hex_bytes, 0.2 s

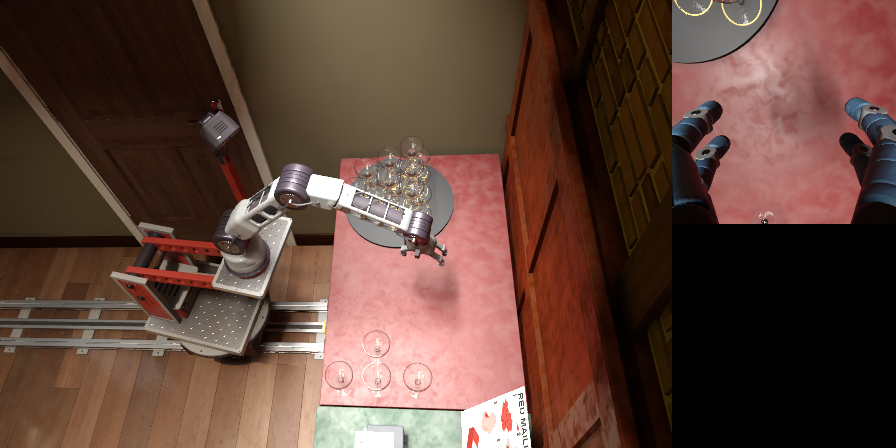R 74 1659 983, 8 97 22, 93 0 -37, 111, tips 19 -64 147, 18 64 147, -18 64 147, -18 -63 147. Base. Camera 1852, -11 82 56, 99 13 0

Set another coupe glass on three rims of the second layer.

6388807CD79B8379BD1D3800800800800800800800800800800800800800800800
